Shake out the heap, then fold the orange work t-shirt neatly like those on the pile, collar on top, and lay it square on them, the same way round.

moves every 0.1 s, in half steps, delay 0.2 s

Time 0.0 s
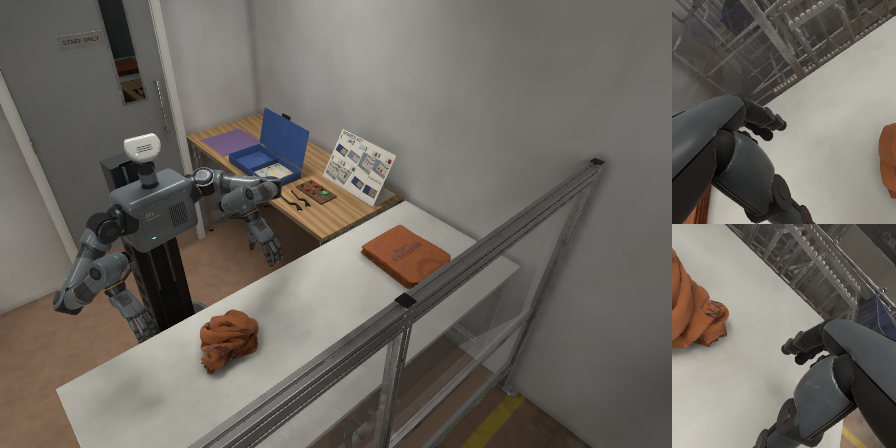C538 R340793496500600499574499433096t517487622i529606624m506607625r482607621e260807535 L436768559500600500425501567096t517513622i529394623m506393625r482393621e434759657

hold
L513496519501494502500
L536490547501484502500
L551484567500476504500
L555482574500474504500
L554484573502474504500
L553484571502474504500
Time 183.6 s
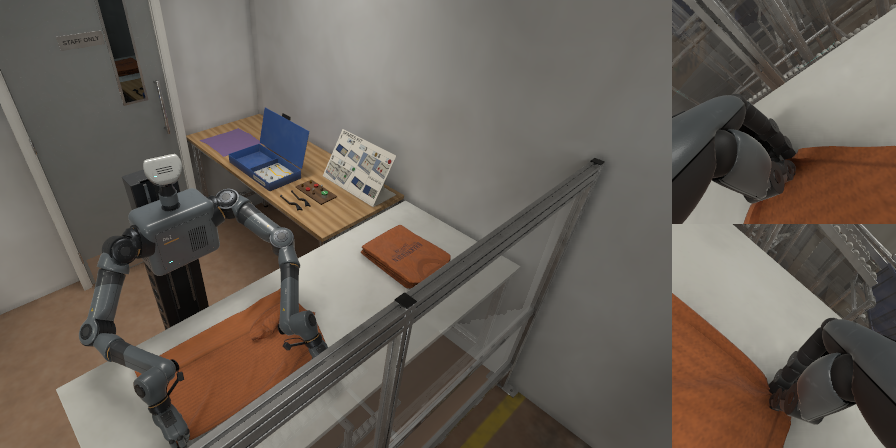C538 R384843425500600500565500424000t516539624i524551625m506553626r487548621e299808500 L493843481500600500425500566000t518454620i525441625m506444624r487448621e452775583

R498490501 L497482503
R497488503 L495478504
R496486506 L492472508
R494484507 L493468510
R494482507 L493468510
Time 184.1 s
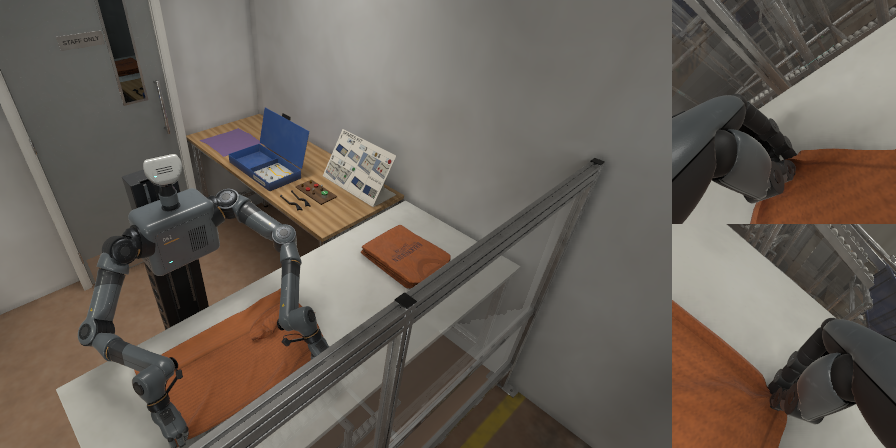C538 R383840425500600500565500424000t516540624i524550625m506553626r487548621e298807499 L492837482500600500425500566000t518454620i525441625m506444624r487448621e455771587

R494484507 L492468508
R494486507 L492470508
L493482505
R498496501 L499494503
hold
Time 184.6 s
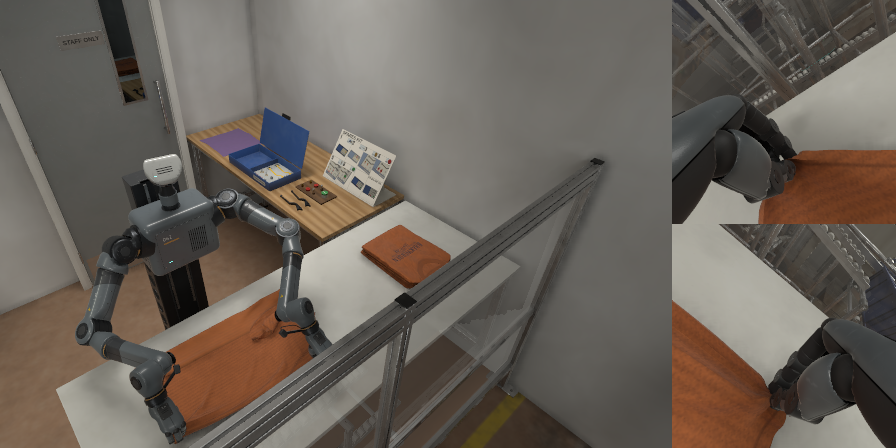C538 R382836427500600500565500424000t516540624i524550625m506553626r487548621e296807499 L490830484500600500425500566000t518454620i525441625m506444624r487448621e457768590

hold
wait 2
R501498502
R503498501
hold
hold
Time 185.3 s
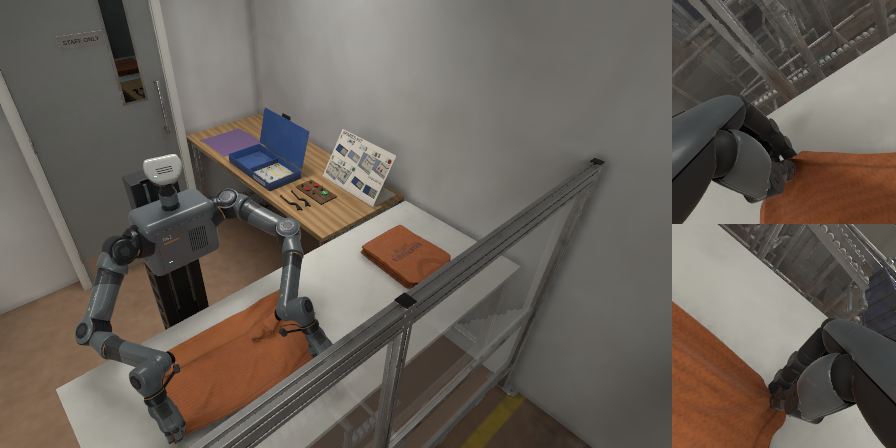C538 R382836427500600500565500424000t516540624i524550625m506553626r487548621e296807499 L490830484500600500425500566000t518454620i525441625m506444624r487448621e457768590

hold
hold
R495496504499500498500 L490488511499502498500
R492494508497500497500 L482478523e518480531
R491494510497500497500 L480472529499502498500
R491494510497498497500 L479472527499504498500
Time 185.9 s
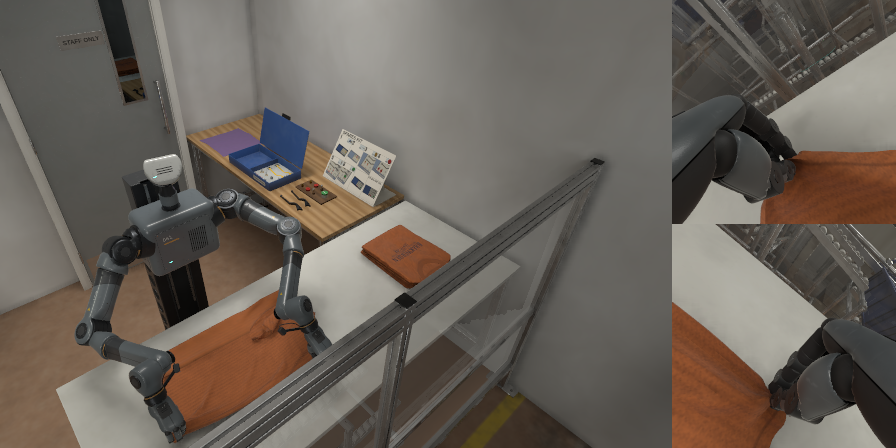C538 R381836427501600499565499424000t516540624i524550625m506553626r487548621e295807500 L488828486501600499425501567000t518454620i525441625m506444624r487448621e459766594

R491494508497498497500 L481474526497504497500
R491494508497500497500 L481476526
R492492508497500497500 L479476527499502498500
R492494508497500497500 L479474527499502498500
R491494508497500497500 L478474525499504498500
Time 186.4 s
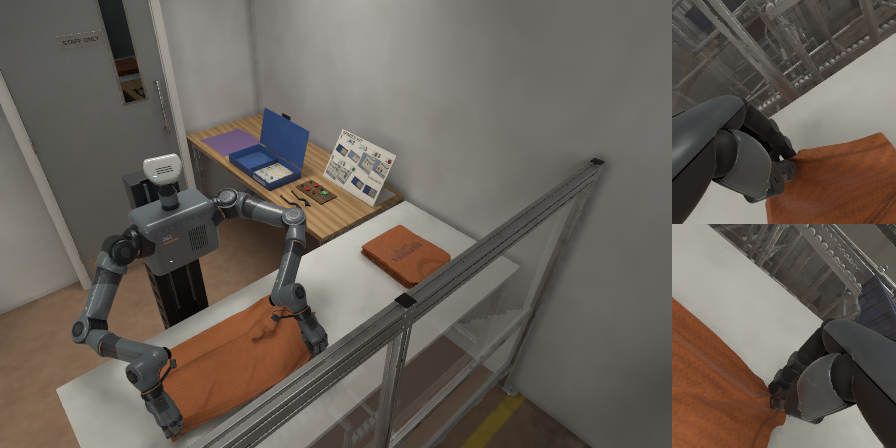C538 R380834429504600496565495424000t516540624i524550625m506553626r487548621e291808502 L483821493503600497427504568000t518454620i525441625m506444624r487448621e463763601

R491494508497500497500 L480476524499504498500
R491494508496500495500 L477478528497504497500e510484533
R491494510495500493500 L475482533497504497500e511484539
R490496513493500494500 L471484534497504497500e509488540
R490496511493500494500 L471484534497504497500e505488537
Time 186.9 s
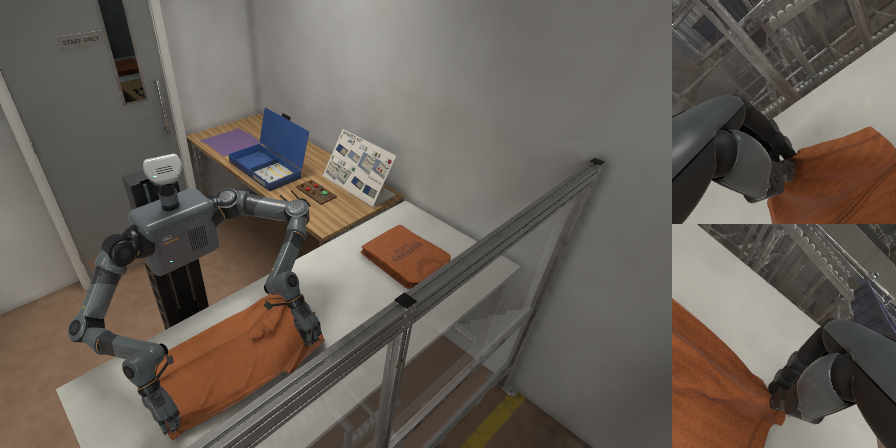C538 R377833431507599492565490425000t516540624i524550625m506553626r487548621e287809504 L477815500505600495430507571000t518454620i525441625m506444624r487448621e465759610

R490496511493500494500 L472484532496504495500
R490498511493500494500 L474484531496504495500
R491496510492500492500 L473484534496506495500
R491496510492500492500 L473484534496506495500
R490496511493500494500 L472484532497504497500
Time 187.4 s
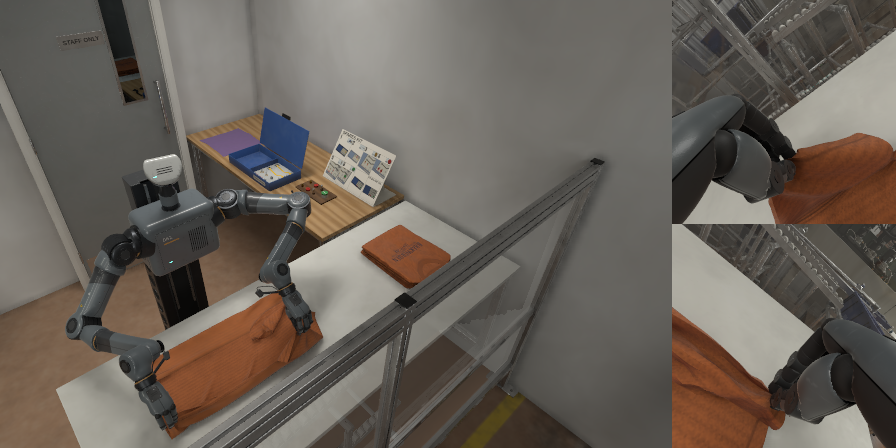C538 R375831434513598485564480426000t516540624i524550625m506553626r487548621e281812510 L469810510510599490433514573000t518454620i525441625m506444624r487448621e467756622

R490498511493500494500 L472486532497504497500
R491502508493500494500 L474500531496504495500
R491504510492500492500 L476514530494502496500
R491504510492502492500 L477522528494502496500
R493504510492500492500 L477522528494504496500
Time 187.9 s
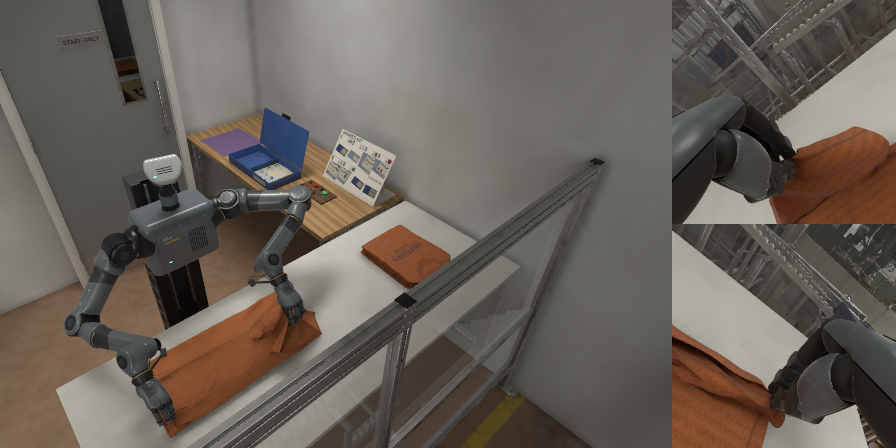C538 R373831437518596479563472428000t516540624i524550625m506553626r487548621e278814515 L463809517513598486437519575000t518454620i525441625m506444624r487448621e467755629

R492504508493500494500 L477522528496504495500
R491506508493500494500 L477522528494502496500e496508521
R493504510492500492500 L477522528493502494500e499504522
R493504510492500492500 L477522528493502494500
R491504508492500492500 L477522528494502496500
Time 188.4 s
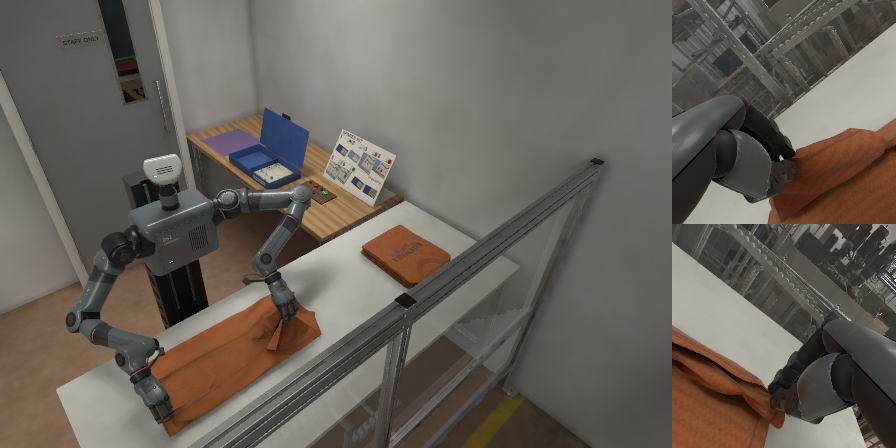C538 R371832439525593472561462430000t516540624i524550625m506553626r487548621e274817523 L456815525517596479439527575000t518454620i525441625m506444624r487448621e466758637

R491506508492500492500 L477522528496502495500
R492506508492500492500 L477522528496502495500
R492504508493500494500 L479520527494502496500
R496502506 L488514516
R499502503497502499500
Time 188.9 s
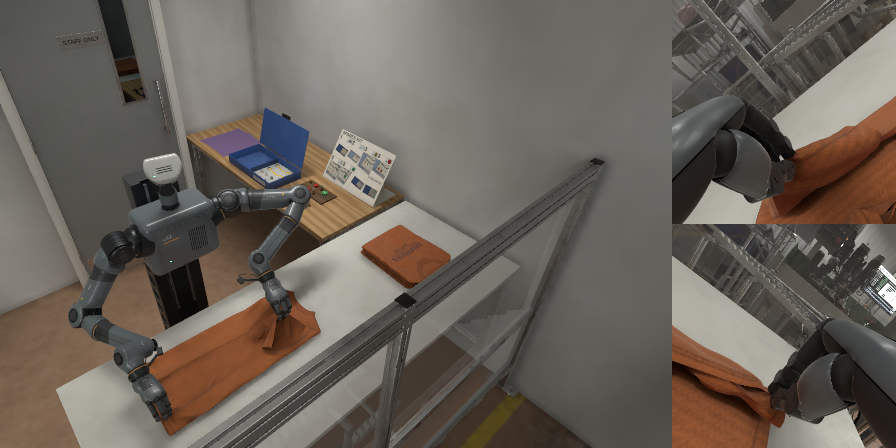C538 R369833441531589466558454433000t516540624i524549624m506553626r487548621e272819530 L450821532521594473442534574000t518454620i525441625m506444624r487448621e465762643

hold
R500502500500500500500
hold
L498498501
hold
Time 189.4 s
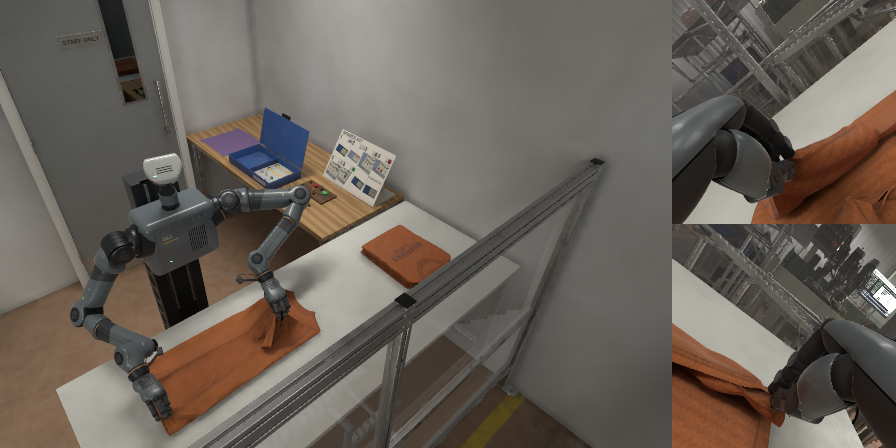C538 R368834442531588464558453433000t516540624i524549624m506553626r487548621e272820532 L450821533521594473442534574000t518454620i525441625m506444624r487448621e465762643

hold
hold
hold
R494500507499500498500 L495506509498502496500
R488504512497500497500 L489514516496502495500
R485504515496500495500 L487516519494502496500
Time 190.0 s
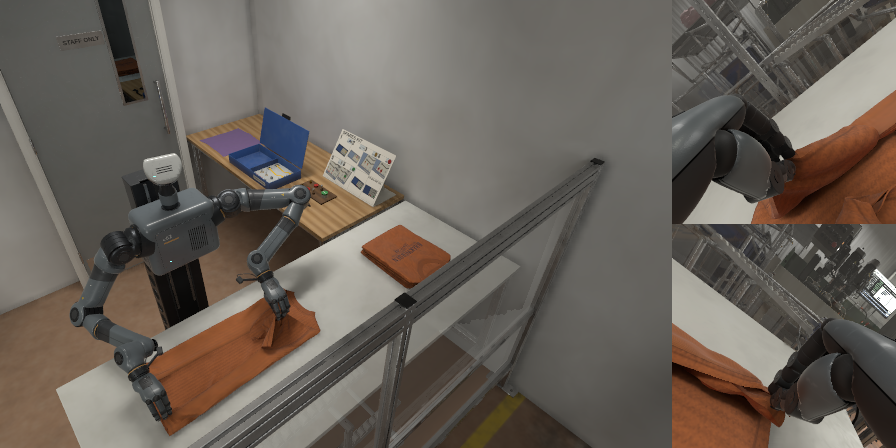C538 R368834442531588464558453433000t516540624i524549624m506553626r487548621e272820532 L449822533522594472443535574000t518454620i525441625m506444624r487448621e465763643

R484504518496500495500 L486514517494500496500
R486506517497502497500 L486516517497500497500
R485506515497502497500 L486516517497502497500
R485506515496500495500 L488516516494502496500
R485504515496500495500 L486516517494502496500
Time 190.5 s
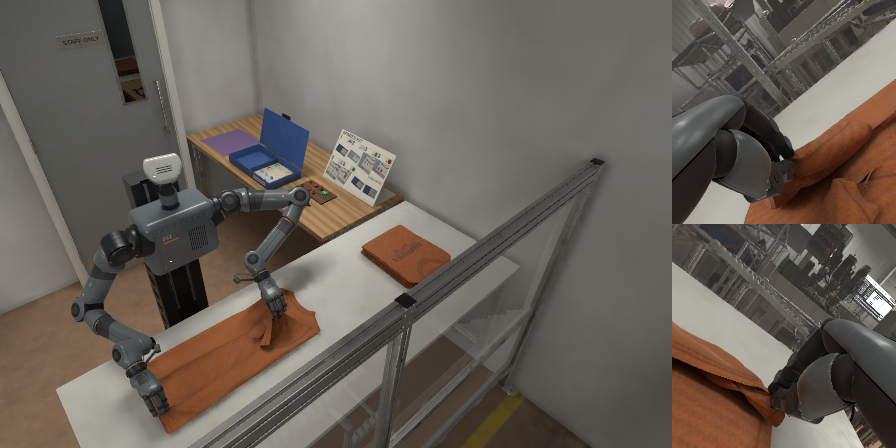C538 R365835446533586461556449435000t516540624i524549624m506553626r487548621e270821539 L446826537524592469445540573000t518454620i525441625m506444624r487448621e464765646

R485504515497500497500 L486516517496502495500
R485506515495500498500 L486516517496502495500
R488506516496500495500 L486516517495502498500
R488504516496500495500 L488514516495502498500e497504503
R491502508 L492510512e499502503
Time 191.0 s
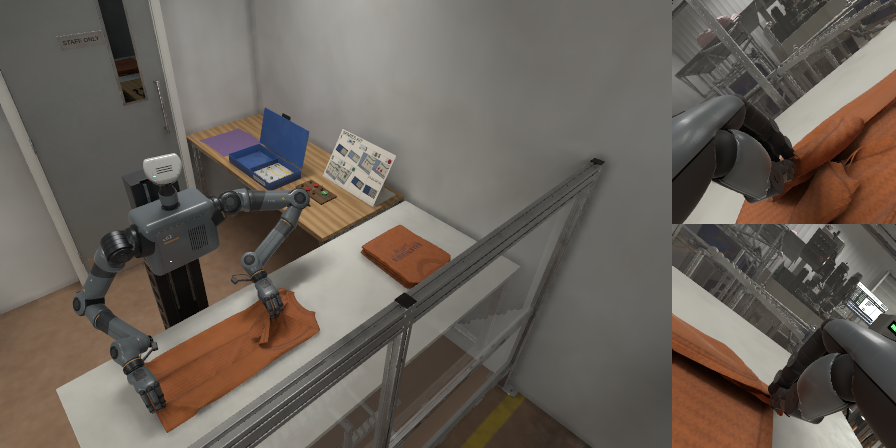C538 R360837451537583458554444437000t516540624i524548624m506553626r487548621e267822549 L442830542527589463448546572000t518454620i525441625m506444624r487448621e463770650

R496502502 Le499502503
hold
hold
L500500500
hold
hold
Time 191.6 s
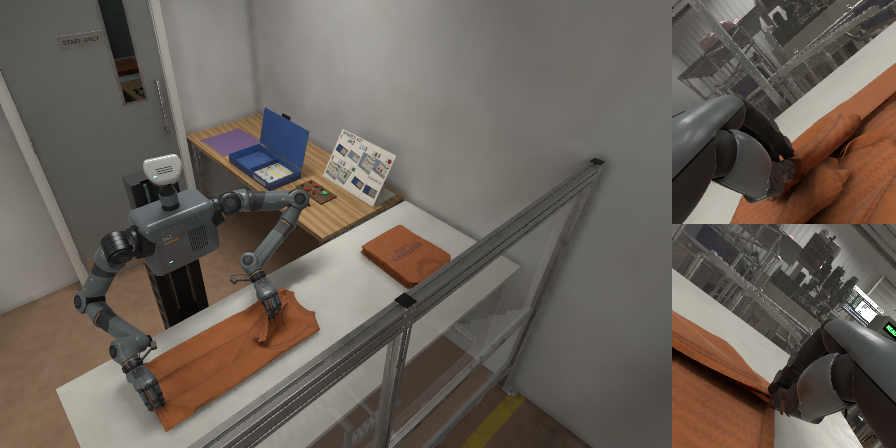C538 R359837452537582457554443438000t516540624i524548624m506553626r487548621e266822551 L441831544527588462449547572000t518454620i525441625m506444624r487448621e462770650

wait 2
R496502506 L496502506
R491504510 L491506510499500498500
R490504513 L489508514
R490504513 L489510514497500499500
R490506511 L489510514
R490506511 L489510514
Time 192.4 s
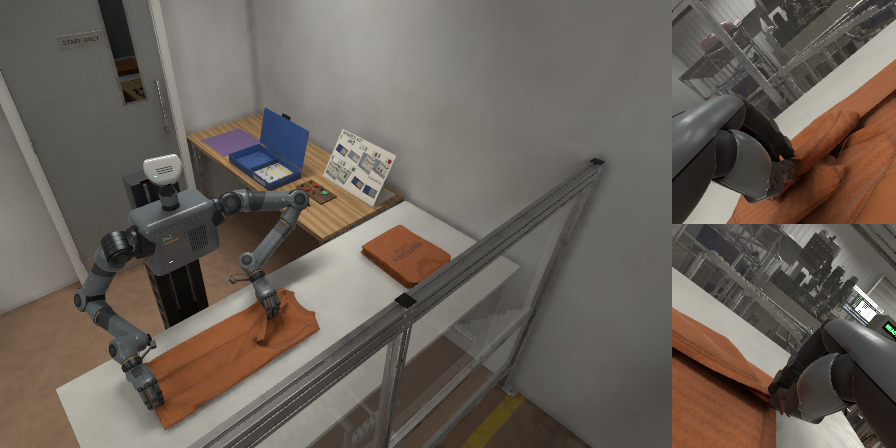C538 R358838454538582457553443438000t516540624i524548624m506553626r487548621e265822554 L439832546528588461449548572000t518454620i525441625m506444624r487448621e462771651

R490506511 L489508514
R488506512 L489508514499498498500
R490504511 L489508514
R490504513 L489510514497500499500
R490506513 L490510513
